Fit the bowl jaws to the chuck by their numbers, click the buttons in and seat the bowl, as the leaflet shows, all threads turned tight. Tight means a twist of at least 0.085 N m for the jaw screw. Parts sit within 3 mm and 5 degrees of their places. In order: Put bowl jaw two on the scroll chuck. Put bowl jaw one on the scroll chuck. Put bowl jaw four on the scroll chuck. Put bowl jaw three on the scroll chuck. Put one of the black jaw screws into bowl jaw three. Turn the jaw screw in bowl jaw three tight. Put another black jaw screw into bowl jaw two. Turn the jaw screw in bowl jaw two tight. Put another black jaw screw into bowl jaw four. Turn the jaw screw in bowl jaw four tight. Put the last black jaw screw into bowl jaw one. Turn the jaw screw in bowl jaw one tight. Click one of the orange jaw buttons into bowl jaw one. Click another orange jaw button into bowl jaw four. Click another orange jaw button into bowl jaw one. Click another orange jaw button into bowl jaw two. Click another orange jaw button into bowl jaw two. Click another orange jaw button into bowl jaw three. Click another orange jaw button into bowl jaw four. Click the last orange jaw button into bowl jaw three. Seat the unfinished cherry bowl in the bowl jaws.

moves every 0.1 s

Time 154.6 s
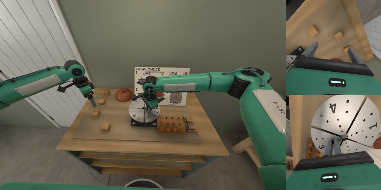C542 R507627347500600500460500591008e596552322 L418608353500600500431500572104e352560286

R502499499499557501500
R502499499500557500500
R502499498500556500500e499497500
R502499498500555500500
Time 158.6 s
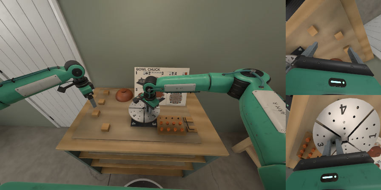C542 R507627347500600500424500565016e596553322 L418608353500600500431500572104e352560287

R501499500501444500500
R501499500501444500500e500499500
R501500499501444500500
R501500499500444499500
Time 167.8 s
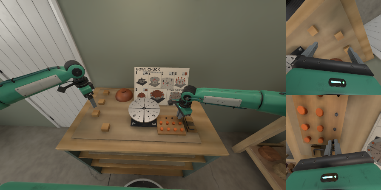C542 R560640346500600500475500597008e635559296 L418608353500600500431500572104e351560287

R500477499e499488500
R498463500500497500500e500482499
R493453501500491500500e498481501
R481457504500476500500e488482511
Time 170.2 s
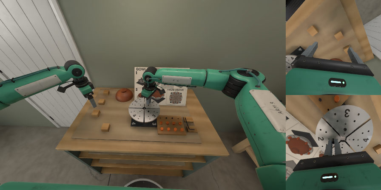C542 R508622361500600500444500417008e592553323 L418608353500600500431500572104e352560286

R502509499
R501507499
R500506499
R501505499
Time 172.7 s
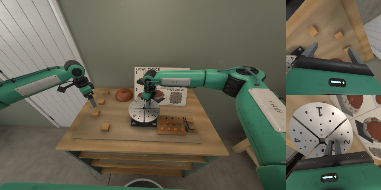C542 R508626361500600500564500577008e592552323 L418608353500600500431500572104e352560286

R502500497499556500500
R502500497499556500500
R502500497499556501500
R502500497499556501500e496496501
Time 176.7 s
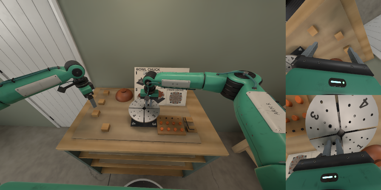C542 R508627361500600500400500492016e592555324 L418608353500600500431500572104e352560287

R501500500501444500500
R501500499501445500500
R501500500501448500500
R500500500500467500500
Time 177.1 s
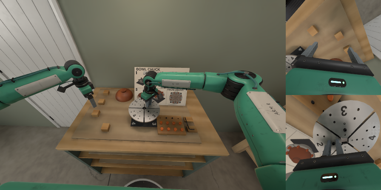C542 R508627361500600500437500422016e592556324 L418608353500600500431500572104e352560287

R500500499500488500500
hold
hold
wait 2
R500499500
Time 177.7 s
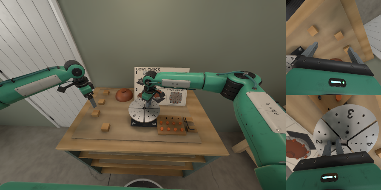C542 R508627361500600500446500416016e592556324 L418608353500600500431500572104e352560286

R500498500500500500484
hold
hold
hold
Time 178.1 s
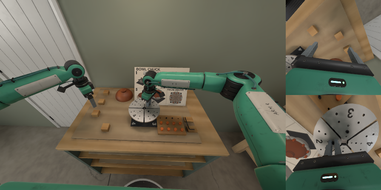C542 R508627361500600500446500416008e592556324 L418608353500600500431500572104e352560286

R500499499500504500500
R500499499500523500500
R500499499500544501500
R500499499500554501500e499496500
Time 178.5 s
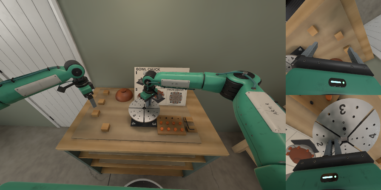C542 R508627361500600500421500438008e592556324 L418608353500600500431500572104e352560286

R501498499500556500500
R501498499500556500500
R501498499500556501500
R501498499500556501500
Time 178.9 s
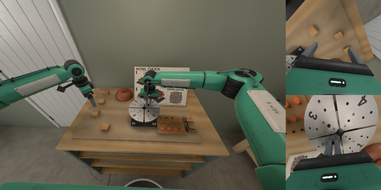C542 R508627361500600500401500517008e592554324 L418607353500600500431500572104e352560286

R501498499500556500500
R501498499500556500500
R501498499500556501500e497496501
R501498499500556501500
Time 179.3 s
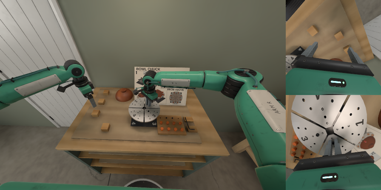C542 R508627361500600500446500584008e591553324 L418608353500600500431500572104e352560286

R501498499500556501500
R501498499500556501500
R501498499500557501500
R501498499500557501500e499496500
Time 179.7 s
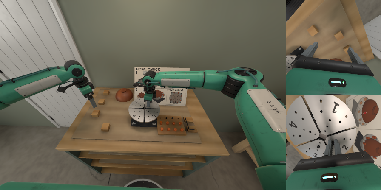C542 R508627361500600500527500596008e591553324 L418608353500600500431500572104e352560286

R501498499500556500500
R501498498499556500500
R501498498499556501500
R501498498500556500500e498495500
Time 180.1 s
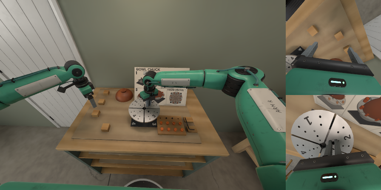C542 R508627361500600500589500545008e591551323 L418608353500600500431500572104e352560286

R501498498500556500500
R500498498500556500500
R500498498499556501500
R500498498499556501500e498496500
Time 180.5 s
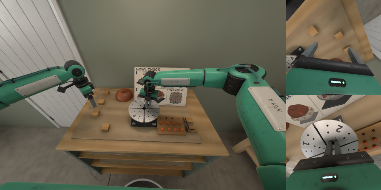C542 R508627361500600500593500463008e590549323 L418608352500600500431500572104e352560286

R500498498500555501500
R500498498500556500500
R500498498499556501500
R500498498500556501500e497494500
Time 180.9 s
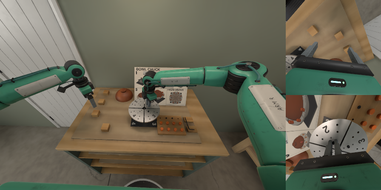C542 R508627361500600500536500407008e590547323 L418608353500600500431500572104e352560286

R500498498500553501510
R500498498500533501508
R500499499500512500500
hold
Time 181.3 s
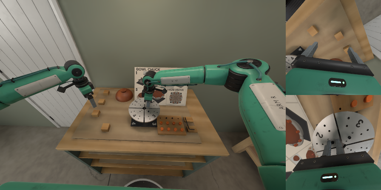C542 R508627361500600500486500401016e589545324 L418608353500600500431500572104e352560286

R502499500500496500500
R502499499500476500500
R501499499500456500500
R501499499500446500500
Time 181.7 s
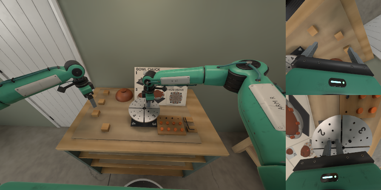C542 R508627361500600500520500402016e589546324 L418608353500600500431500572104e352560286

R501499499501445500500
R501500499501444500500
R501499499501444500500e499505501
R501499498500444500500
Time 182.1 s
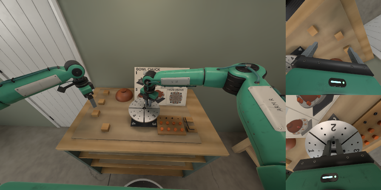C542 R508627361500600500580500440016e590549324 L418608353500600500431500572104e352560286

R501499498500444500500
R501500499501444500500
R501499499501444500500
R501499499501444500500e498502501
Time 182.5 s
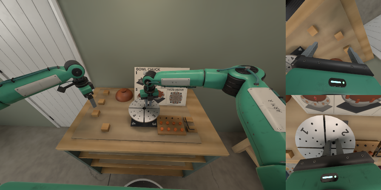C542 R508627361500600500596500529016e591551324 L418608353500600500431500572104e352560286

R501499499500444500500
R501499499500444500500
R501499499501444500500
R501499499501444500500
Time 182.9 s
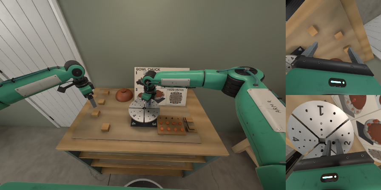C542 R508627361500600500542500591016e591552324 L418608353500600500431500572104e352560286

R501499499501444500500
R501499499500444500500
R501499499500444500500e500502500
R501499499501444500500
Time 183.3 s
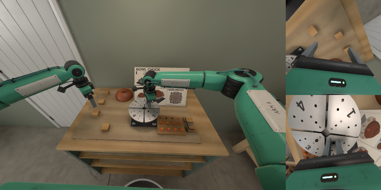C542 R508627361500600500462500592016e591554324 L418608353500600500431500572104e352560286

R501499499501444500500
R501499499500443500500
R501499499500444500500
R501500499501445500500
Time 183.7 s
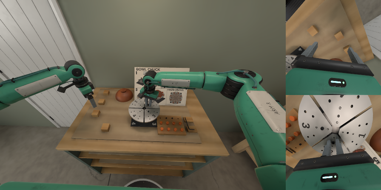C542 R508627361500600500406500534016e592555324 L418608353500600500431500572104e352560286

R501500498501444500500e497500501
R501499499501443499500
R501499499501443499500
R501499499500444500500
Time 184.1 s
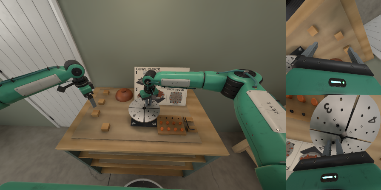C542 R508626361500600500412500452016e592555324 L418608353500600500431500572104e352560286

R502499499500448500500
R501499499500468500500
R501499499500488500500
hold
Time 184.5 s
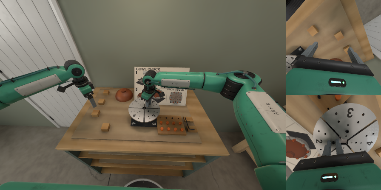C542 R507627361500600499446500416016e592556324 L418608353500600500431500572104e352560286

R501499499
R501499499501501500484
hold
hold
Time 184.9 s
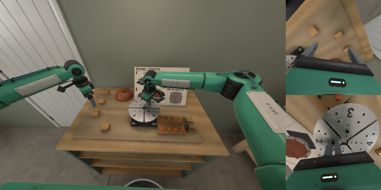C542 R508627361500600500446500416009e592556324 L418608353500600500431500572104e352560286

hold
R501499499500504500500
R501499499500523500500
R501499499500544500500
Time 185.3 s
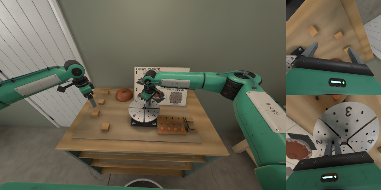C542 R508627361500600500435500424009e592556324 L418608353500600500431500572104e352560286

R501499499499554501500e497496501
R501499499499556501500
R501499499500556500500
R501499499500556500500
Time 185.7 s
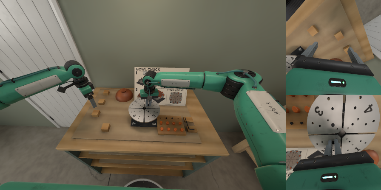C542 R508627361500600500401500486009e592555324 L418608353500600500431500572104e352560286

R501499499500556501500
R501499499500556501500
R501499499500555501500
R501499499499556501500e497498501
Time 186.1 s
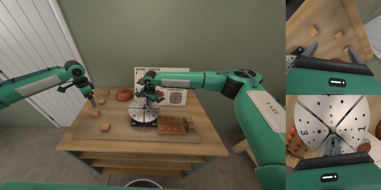C542 R508627361500600500430500571009e592555324 L418608353500600500431500572104e352560286

R501499499499556500500
R501499499500557500500
R500499499500557500500
R500498499500556500500
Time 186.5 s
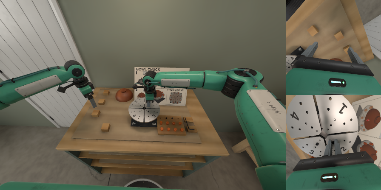C542 R508627361500600500507500600009e591553324 L418608353500600500431500572104e352560286

R500498499500555501500e499496500
R500498499500556501500
R500498499500557500500
R500498499500556500500
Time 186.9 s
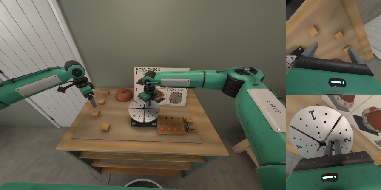C542 R508627361500600500578500562008e591552324 L418608353500600500431500572104e352560286

R500498499500556501500e498495500
R500498499500556501500
R500498499500556501500
R500498499499556501500
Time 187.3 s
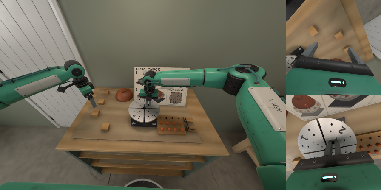C542 R508627361500600500599500484008e590549324 L418608353500600500431500572104e352560286

R500498499499557501500
R500498499500557500500e497494500
R500498499500556500500
R500498499500555501500
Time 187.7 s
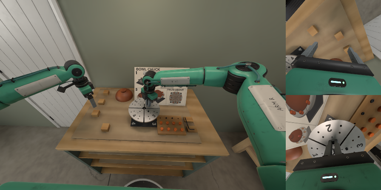C542 R508627361501600500562500422008e589547324 L418608353500600500431500572104e351560286

R500498499500556501500
R500498499500553501510e497494500
R500498499500533501507
hold
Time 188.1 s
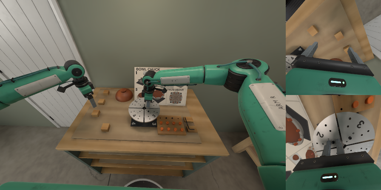C542 R507627361500600500487500401015e589545324 L418608353500600500431500572104e352560286

R502500499500502500500
R502500499500496500500
R502499499500477500500
R501499499501456500500
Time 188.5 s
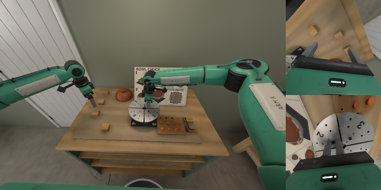C542 R508627361500600500500500400015e589545324 L418608353500600500431500572104e352560286

R501499498501446500500
R501499498500445500500
R501499499500444500500
R501499499501443500500e499504501
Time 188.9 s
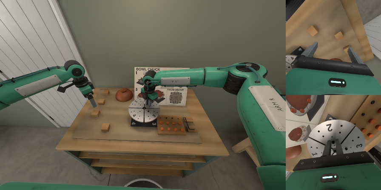C542 R508627361500600500573500431015e590548324 L418608353500600500431500572104e352560286

R501500499501444500500
R501499499501444500500
R501499499501444500500
R501499499501444500500
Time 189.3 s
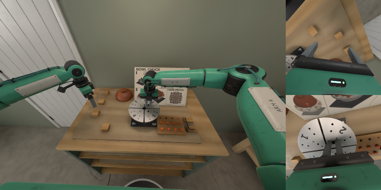C542 R508627361500600500600500508015e591550324 L418608353500600500431500572104e352560286

R501499499501444500500
R501499499500444500500
R501499499500444499500e497502501
R501500499501444500500
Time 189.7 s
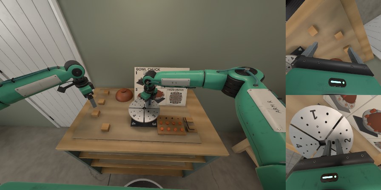C542 R508627361500600500561500579015e591552324 L418608353500600500431500572104e352560286

R501499498501444500500
R501499498500444500500
R501499499500445500500
R501499500501444500500
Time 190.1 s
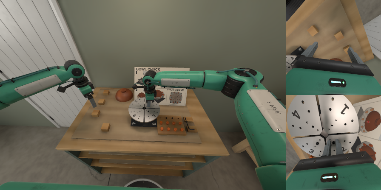C542 R508627361500600500482500598015e591553324 L418608353500600500431500572104e352560286

R501499499501444500500e498503501
R501499499500444500500
R501499499500444500500
R501500499501444500500
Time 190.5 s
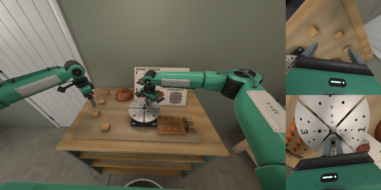C542 R508627361500600500415500553015e592555324 L418608353500600500431500572104e352560286

R501500498501444500500e500501500
R501499499501444500500
R501499500501445500500
R501500499500444499500
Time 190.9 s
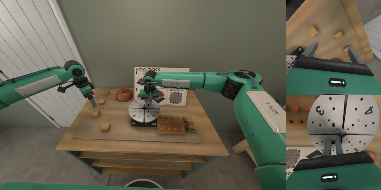C542 R508627361500600500404500472015e592556324 L418608353500600500431500572104e352560286

R501499499500444499500
R501499499501448500500
R501499499501468500500
R501499499500488500500
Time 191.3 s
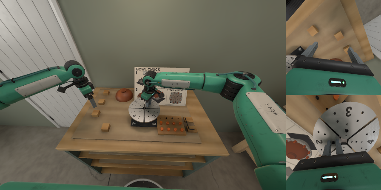C542 R508627361500600500444500417015e592557324 L418608353500600500431500572104e352560286

hold
hold
R501499498500500500484
hold
